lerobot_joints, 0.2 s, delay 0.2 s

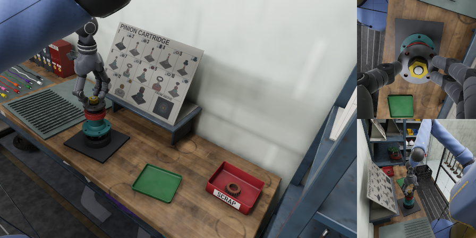R joints 122 9 -101 118 -70 25 155, 545 130 224, -1 0 -100, 70 71 0, 50, tips 0 -36 176, 15 36 178, -15 36 178. Torso joints 673. Base. Camera 528 -716 744, 33 74 -59, 94 -33 11
{"j1.pos": 121.9, "j2.pos": 9.5, "j3.pos": -101.0, "j4.pos": 118.1, "j5.pos": -69.8, "j6.pos": 25.2, "j7.pos": 154.7, "grip.pos": 33, "thumb_x.pos": 0.0, "thumb_y.pos": -36.4, "thumb_z.pos": 176.5, "index_x.pos": 15.2, "index_y.pos": 36.0, "index_z.pos": 178.0, "middle_x.pos": -15.2, "middle_y.pos": 35.7, "middle_z.pos": 178.0, "t1.pos": 672.6, "forward.pos": 0.0, "left.pos": 0.0, "turn_left.pos": 0.0}

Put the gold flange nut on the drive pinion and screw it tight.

{"j1.pos": 125.8, "j2.pos": 10.6, "j3.pos": -98.5, "j4.pos": 117.2, "j5.pos": -71.4, "j6.pos": 30.5, "j7.pos": 153.7, "grip.pos": 59, "thumb_x.pos": 0.0, "thumb_y.pos": -57.3, "thumb_z.pos": 176.6, "index_x.pos": 15.2, "index_y.pos": 55.2, "index_z.pos": 178.0, "middle_x.pos": -15.2, "middle_y.pos": 55.4, "middle_z.pos": 178.1, "t1.pos": 673.0, "forward.pos": 0.0, "left.pos": 0.0, "turn_left.pos": 0.0}
